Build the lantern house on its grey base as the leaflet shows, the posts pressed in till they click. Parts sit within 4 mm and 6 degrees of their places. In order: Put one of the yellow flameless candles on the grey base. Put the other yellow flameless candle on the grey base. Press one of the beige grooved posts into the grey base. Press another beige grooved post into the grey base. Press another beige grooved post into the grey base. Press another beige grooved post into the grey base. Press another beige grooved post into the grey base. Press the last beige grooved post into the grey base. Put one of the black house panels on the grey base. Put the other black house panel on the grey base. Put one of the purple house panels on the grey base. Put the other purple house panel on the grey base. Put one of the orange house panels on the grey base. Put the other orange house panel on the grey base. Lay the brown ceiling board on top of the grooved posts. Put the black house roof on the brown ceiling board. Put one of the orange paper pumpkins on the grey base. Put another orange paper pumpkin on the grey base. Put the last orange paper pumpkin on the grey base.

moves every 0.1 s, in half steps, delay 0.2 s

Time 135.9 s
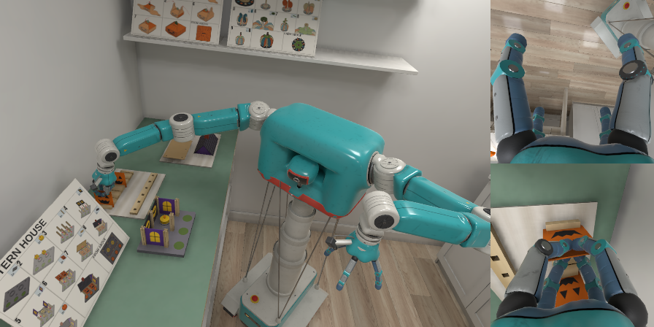C535 R380713481475597501436483575001t500493623i508500622m500507623r493500623e454651520 L592670377501600500423501564126t500573623i573500623m500427623r427500623e663626379

R546450481504474494500
R557462475504466492500
R561468471504464494500
R561470469504464494500
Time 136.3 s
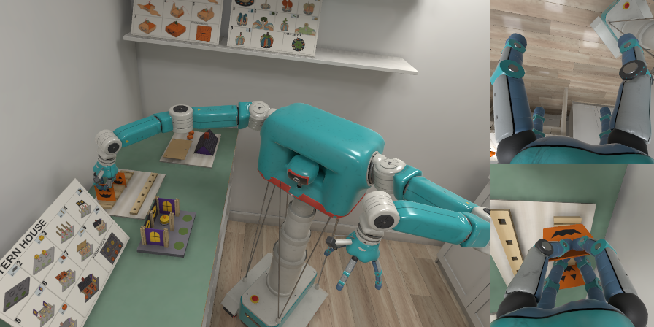C535 R387703477478598500425483564000t500493623i508500622m500507623r493500623e452645528 L592670377501600500423501564126t500573623i573500623m500427623r427500623e663626379

R561470469504462494500
R561470471504462494500
R561472473504462494500
R561472471504462492500
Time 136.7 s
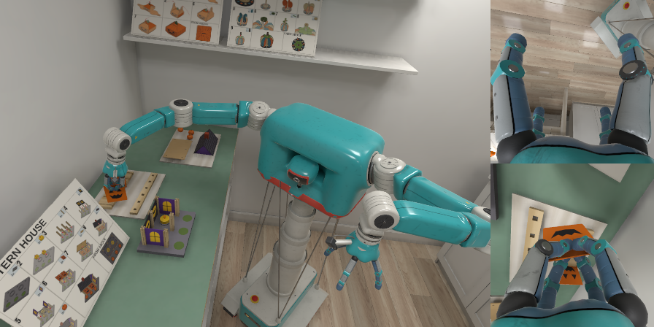C535 R401697470482598498410485540000t500493623i508500622m500507623r493500623e451642532 L592670377501600500423501564126t500573623i573500623m500427623r427500623e663626379

R561470471502462494500
R563470468502462494500
R561470471502464494500
R561470469500462494500
